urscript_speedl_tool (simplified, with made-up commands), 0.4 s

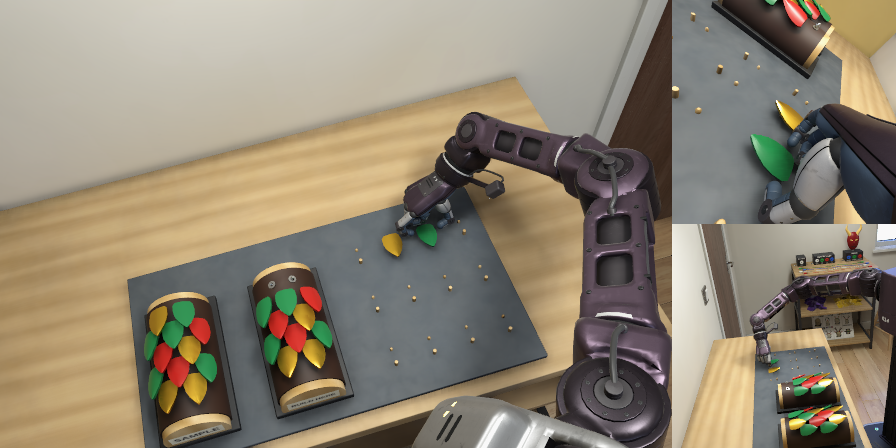R 81 949 609, 2 99 -16, -96 -2 -28, 26, tips 13 12 91, 13 66 91, 5 36 62, -8 34 56, -17 32 50. Base. Camera 961, -7 83 55, 100 8 0

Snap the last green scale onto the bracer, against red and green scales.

speedl(in_tool([0.000, 0.000, 0.000, 0.00, 0.00, 0.00]), a=5)
rq_move(196)
set_thumb([-0.001, 0.011, -0.002])
set_index([0.003, -0.018, 0.000])
set_middle([0.000, 0.000, 0.000])
set_ring([0.000, 0.000, 0.000])
set_little([0.000, 0.000, 0.000])
set_base([0.000, 0.000, 0.000])
